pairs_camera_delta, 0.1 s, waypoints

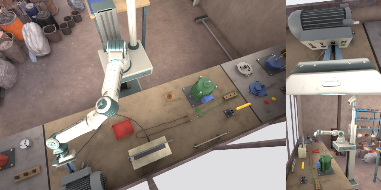R -426 457 840, 26 91 32, -93 32 -16, 12. Base. Camera 1044, 2 -40 -92

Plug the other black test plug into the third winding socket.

position x=+1 y=+0 z=+0 rotation rx=+0.0 ry=+0.0 rz=-0.2 grip=-12 | base forward=+0 left=+0 turn_left=+0.0
